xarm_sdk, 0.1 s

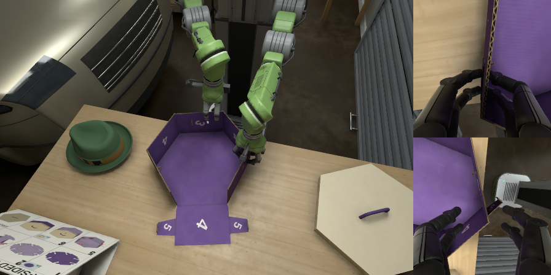R 482 4 174, -10 -5 -99, -99 -12 11, 74, tips 18 -45 147, 18 45 146, -18 45 146, -18 -45 147. L 601 161 86, 0 0 -100, -17 -98 0, 0, tips 18 10 144, 18 -5 143, -18 -7 144, -18 8 144. Base. Camera 1042 181 868, -52 -20 -83, -27 96 -6
right.set_servo_cartesian([481.6, 4.3, 173.9, 173.7, -2.3, -83.1])
right.set_gripper_position(499)
right.move_thumb(18.1, -45.4, 146.6)
right.move_index(18.4, 44.6, 146.5)
right.move_middle(-18.4, 44.7, 146.4)
right.move_ring(-18.4, -45.4, 146.8)
left.set_servo_cartesian([601.4, 160.8, 85.8, 180.0, 0.2, -10.0])
left.set_gripper_position(0)
left.move_thumb(18.4, 9.6, 144.1)
left.move_index(18.4, -5.4, 143.3)
left.move_middle(-18.4, -7.3, 144.0)
left.move_ring(-18.4, 7.8, 143.9)
base.move(0.0, 0.0, 0.0)

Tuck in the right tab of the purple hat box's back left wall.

right.set_servo_cartesian([466.5, 10.6, 173.4, 172.2, -0.7, -91.7])
right.set_gripper_position(504)
right.move_thumb(18.1, -44.9, 146.6)
right.move_index(18.4, 44.7, 146.4)
right.move_middle(-18.4, 44.3, 146.3)
right.move_ring(-18.4, -45.7, 146.6)
left.set_servo_cartesian([601.5, 160.8, 86.0, 180.0, 0.1, -9.9])
left.move_thumb(18.6, -18.3, 126.1)
left.move_index(18.4, 32.3, 113.3)
left.move_middle(-18.4, 32.5, 112.6)
left.move_ring(-18.4, -31.2, 113.9)
base.move(0.0, 0.2, 0.0)
